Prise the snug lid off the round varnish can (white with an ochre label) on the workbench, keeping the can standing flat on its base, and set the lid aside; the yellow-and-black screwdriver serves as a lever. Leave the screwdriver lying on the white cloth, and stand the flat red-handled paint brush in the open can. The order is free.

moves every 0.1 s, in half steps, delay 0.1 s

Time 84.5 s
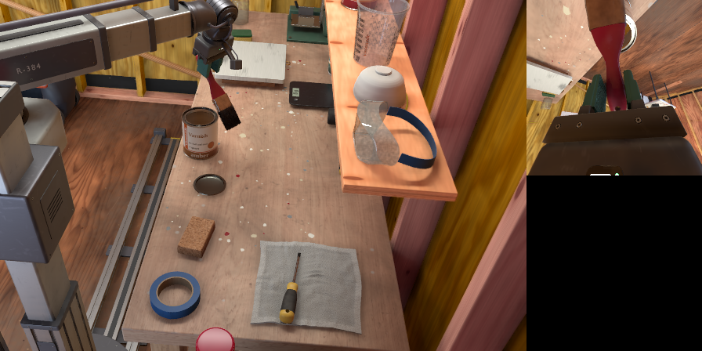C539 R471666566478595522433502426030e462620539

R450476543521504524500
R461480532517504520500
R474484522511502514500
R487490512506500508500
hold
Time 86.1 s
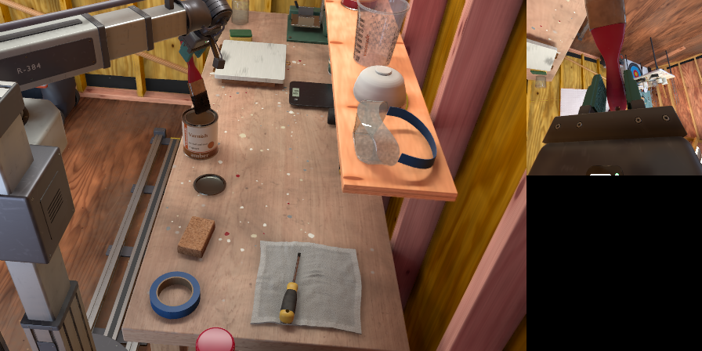C539 R459661576460583539431500428030e459621541

R500550500e498544501
R500558500e497546502
R500556500501500502500e498546501
R500554500e500544500
R502552499e500544500
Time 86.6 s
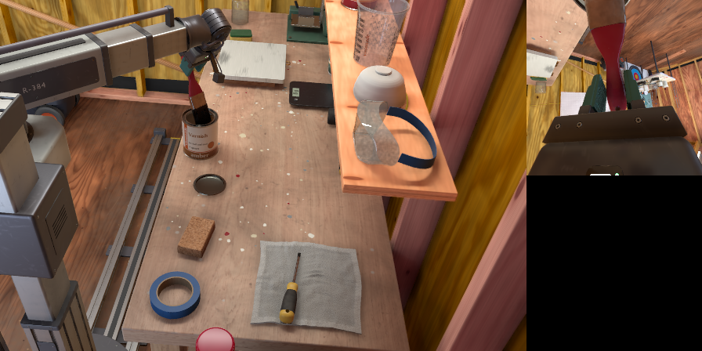C539 R459673576461584538431500428030e459632542

R502554499e500544500
R500554500e497544500
R500554500e497546500
R499554498e499544498
R499554498e499546498
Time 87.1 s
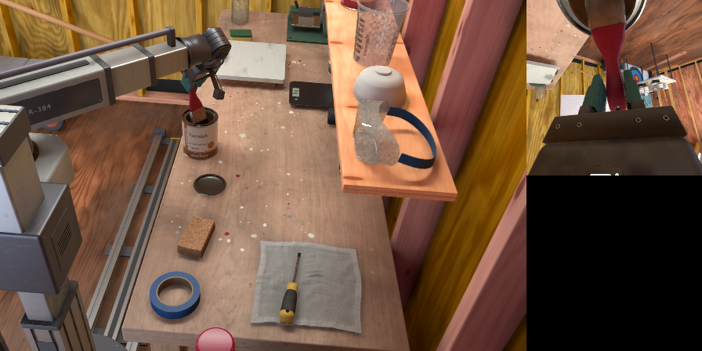C539 R459685576461584538431500428030e459645542

R500550500e500544500
R500542500e503544498
R500528500e503532498
R500512500e502514499
hold
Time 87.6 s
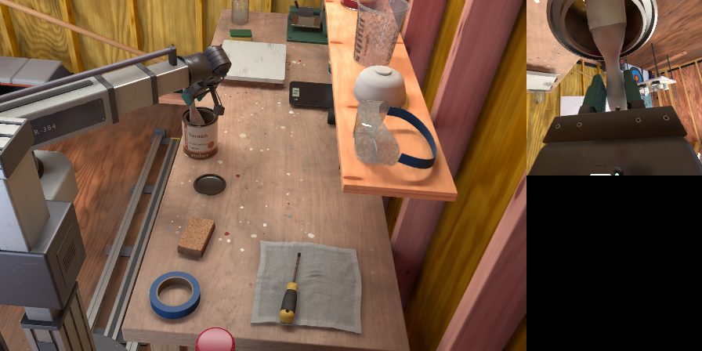C539 R459696576460583539431500428030e459656541

hold
R500504503496500498500
R498508504492500493500
R495514506490500490500
R493516508489500488500
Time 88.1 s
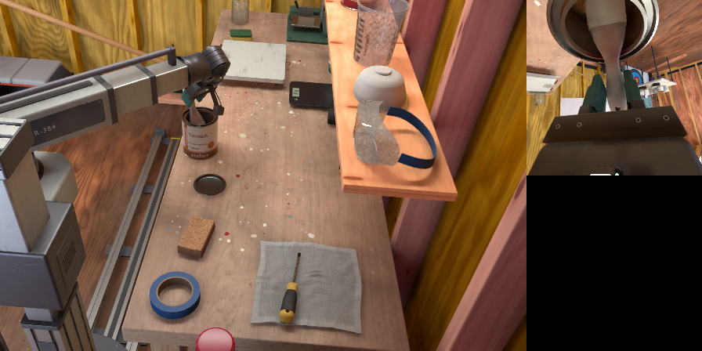C539 R459697576462585537431500428030e458656542

R492514506489500488500
R495510504490502490500
hold
R500502500496500498500
hold
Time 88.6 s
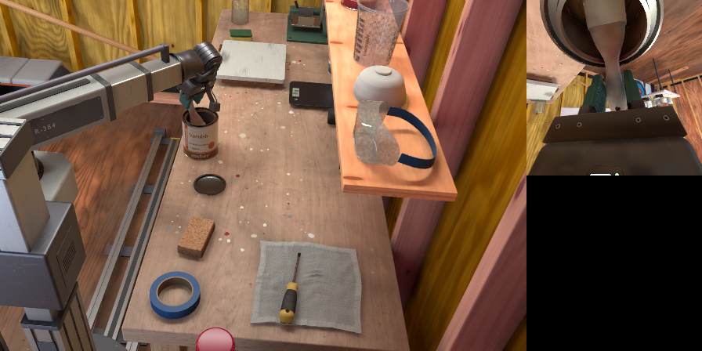C539 R457700578470590530430501428030e454656546

hold
R500504500497500500526
hold
hold
hold
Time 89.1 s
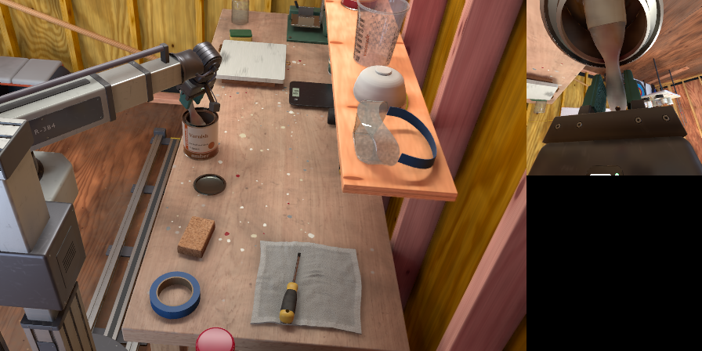C539 R457700577470590531430501428030e454656546

hold
hold
hold
hold
hold
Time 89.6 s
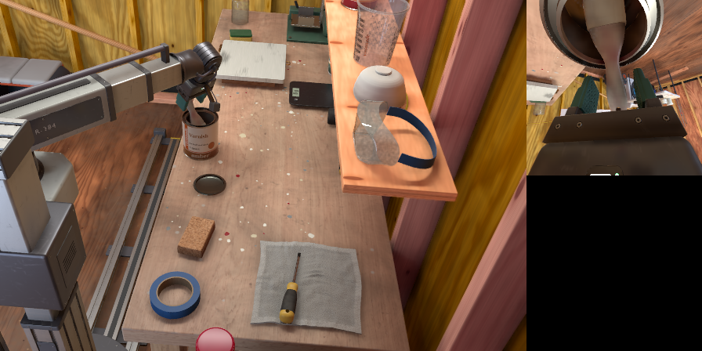C539 R457701578470591529430500428056e454656546

hold
R520500483
R538500464
R548500454
R545500456
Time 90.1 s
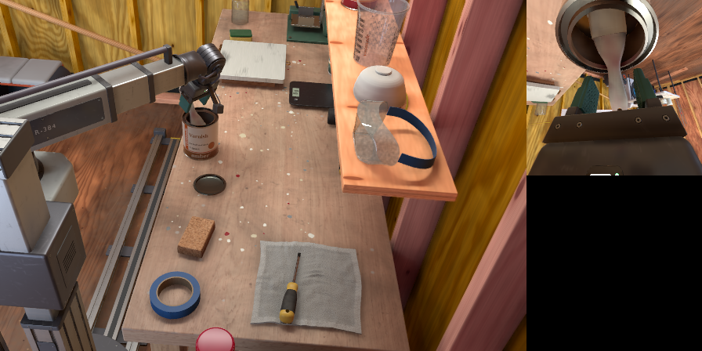C539 R461701574470591529430500428056e457656543

R527500472
R510500490
hold
hold
hold
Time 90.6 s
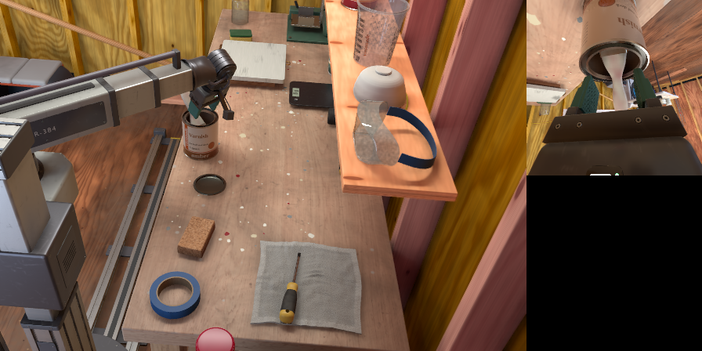C539 R467701568470591529430500428056e462656538

R500498500
R500490500e501488502
R500474500e501474502
R500458500e501460502
R500450500e503454500
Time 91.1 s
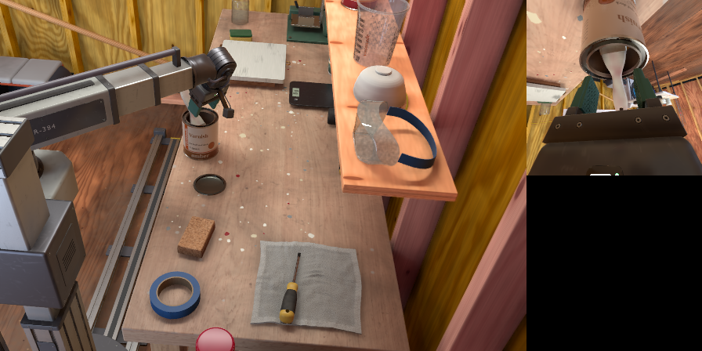C539 R467698568470591529430500428056e462654538

R500452500e501454502
R500462500e500460503
R500480500e500478503
R500496500
hold
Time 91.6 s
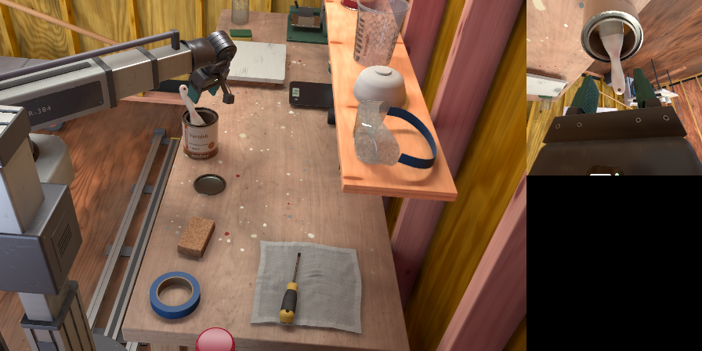C539 R467688568470591529430500428056e462644539

hold
hold
hold
hold
hold
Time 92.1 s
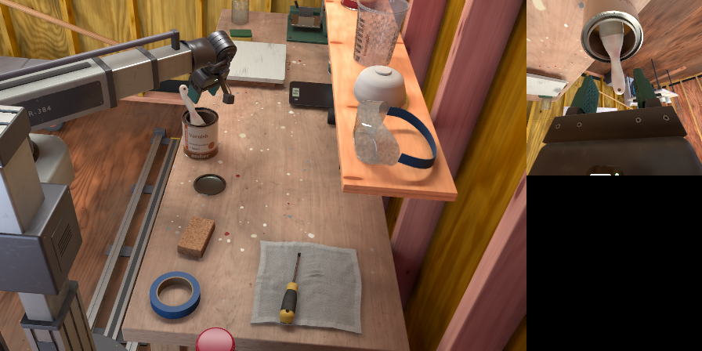C539 R467688568470591529430500428056e462644538

hold
hold
hold
hold
hold
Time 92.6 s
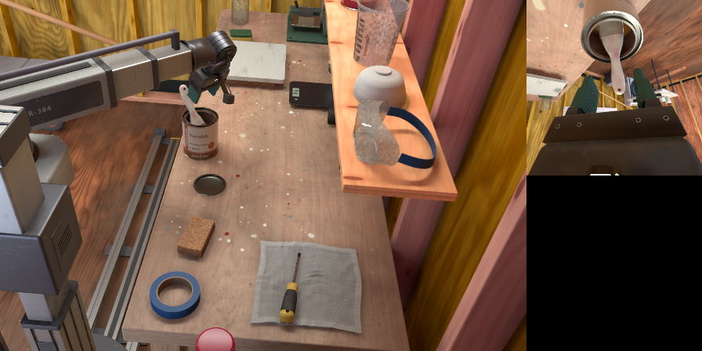C539 R467688568470591529430500428056e462644538

hold
hold
hold
hold
hold
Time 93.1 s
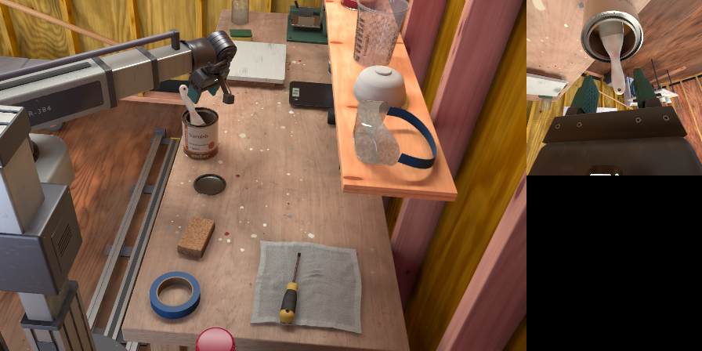C539 R467688568470591529430500428056e462644538

hold
hold
hold
hold
hold
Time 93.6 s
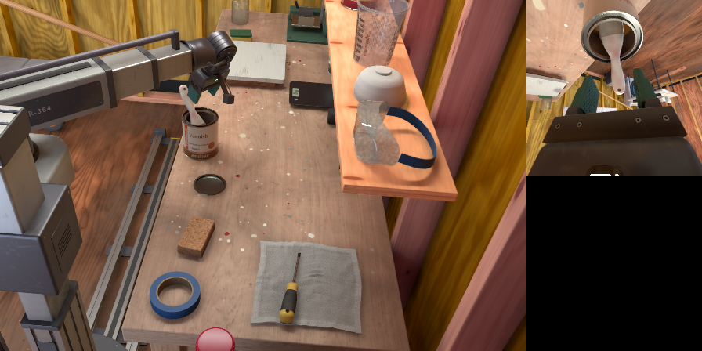C539 R467688568470591529430500428056e462644538

done
